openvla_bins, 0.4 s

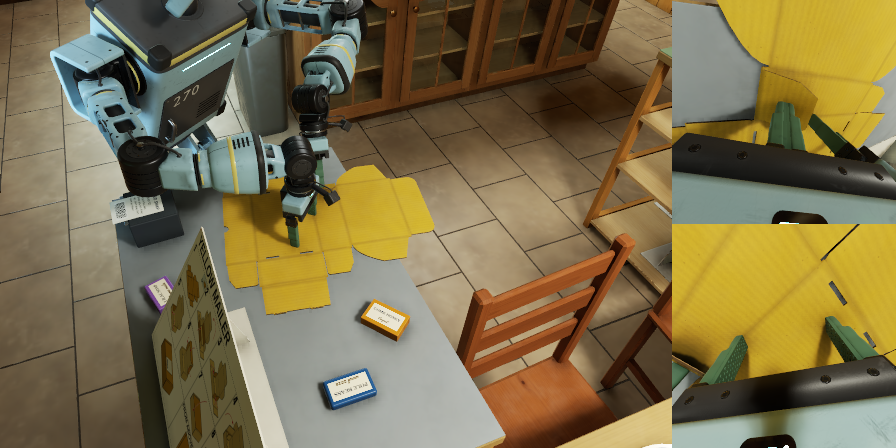R -77 4 1288, 1 69 72, -33 68 -65, 100. L -41 -105 1368, 9 93 36, 17 34 -92, 0. Base. Camera 946, -1 -69 -72

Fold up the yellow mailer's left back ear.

128 128 128 128 128 128 232 129 136 131 129 129 127 1 128 128 128
